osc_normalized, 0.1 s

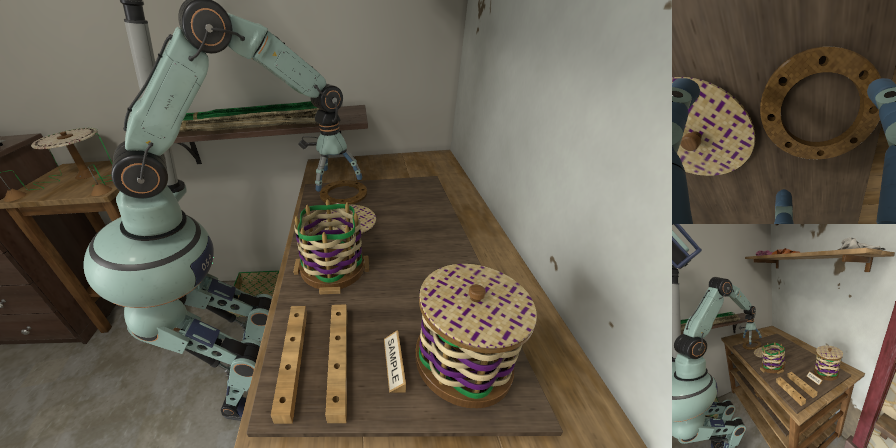R 428 234 109, 0 0 -100, 57 82 0, 142, tips 0 -82 146, 71 41 146, -71 41 147. Base. Camera 509 -745 591, -8 82 -56, 100 3 -9

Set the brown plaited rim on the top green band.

[0.017, 0.082, -0.043, 0.000, 0.000, 0.000, -1.00, 0.000, 0.000, 0.000, 0.000, 0.000, 0.000, 0.000, 0.000, 0.000, 0.000, 0.000, 0.000]
